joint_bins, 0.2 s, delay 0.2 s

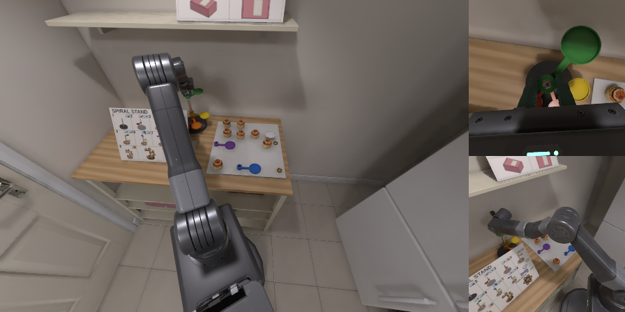R joints 4 58 43 -8 50 -165, 850 -138 1085, 48 -14 -87, -27 -96 0, 28. Torso joints 541. Base. Head -24 50. Camera -97 -32 1578, 59 -26 -77, -41 -91 0

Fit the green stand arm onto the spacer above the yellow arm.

128 130 130 127 124 129 0 128 128 128 128 128 128
